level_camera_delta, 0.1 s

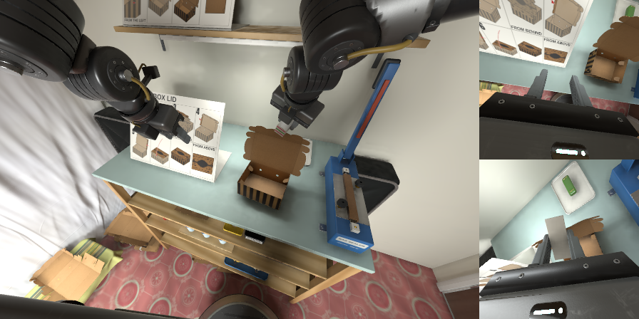R 141 249 421, 9 82 57, 76 31 -57, 31. L -166 257 359, 18 86 47, 93 0 -36, 45. Base. Camera 512, 0 69 72, 100 0 0

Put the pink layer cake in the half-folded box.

R457541469487491490499 L500501501
